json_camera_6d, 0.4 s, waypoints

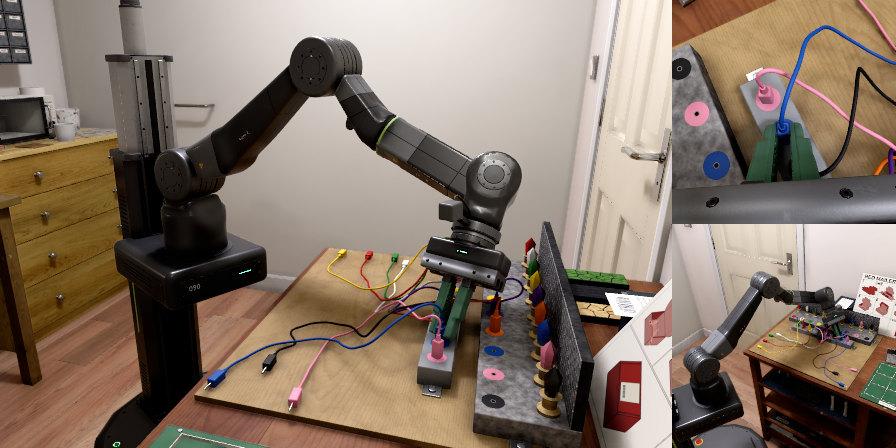R 150 145 714, -35 92 -17, -78 -19 60, 11. Camera 407, 0 -95 -30
{"arm": {"position": [0.150, 0.145, 0.714], "rotation": [-0.518, -0.342, -0.784, -0.779, -0.191, 0.598], "gripper": 0.011}}

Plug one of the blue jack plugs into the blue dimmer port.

{"arm": {"position": [0.150, 0.145, 0.713], "rotation": [-0.515, -0.348, -0.784, -0.781, -0.187, 0.596], "gripper": 0.026}}
